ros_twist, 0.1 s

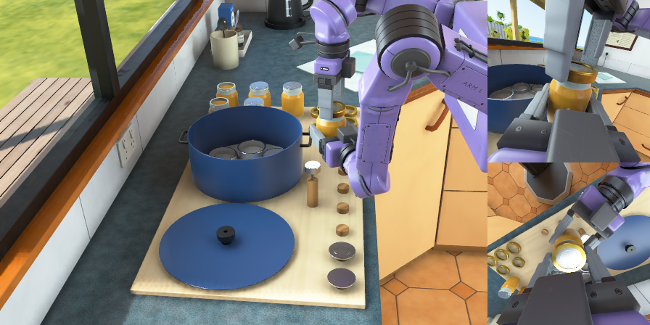R 407 -16 245, 0 0 -100, 38 93 0, 62. L 409 -23 186, 31 -95 0, -95 -31 0, 67. Base. Camera 481 1163 817, 9 -85 -51, -100 -7 -6

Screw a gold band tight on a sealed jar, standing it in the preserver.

right_twist: {linear: {x: 0.000, y: 0.000, z: 0.000}, angular: {x: 0.01, y: 0.00, z: -2.00}}
right_gripper: {position: 0.051}
left_twist: {linear: {x: 0.000, y: 0.000, z: 0.000}, angular: {x: 0.00, y: 0.00, z: 0.00}}
left_gripper: {position: 0.055}
cmd_vel: {linear: {x: 0.000, y: 0.000}, angular: {z: 0.00}}
